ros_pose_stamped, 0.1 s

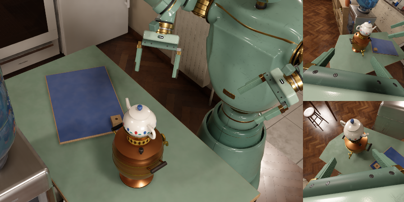R 524 -88 369, 51 34 -79, 56 -83 0, 110. L 442 217 389, 69 -45 -57, -53 -85 2, 110. Base. Camera 1227 534 1147, -53 -48 -70, -71 71 6
right_pose: {position: {x: 0.5238, y: -0.0876, z: 0.3691}, orientation: {x: -0.905, y: -0.277, z: -0.311, w: 0.093}}
right_gripper: {position: 0.1100}
left_pose: {position: {x: 0.4417, y: 0.2168, z: 0.3891}, orientation: {x: 0.852, y: -0.241, z: 0.444, w: 0.139}}
left_gripper: {position: 0.1100}
base: {forward: 0.0000, left: 0.0000, turn_left: 0.000}

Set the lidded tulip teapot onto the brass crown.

finished: true
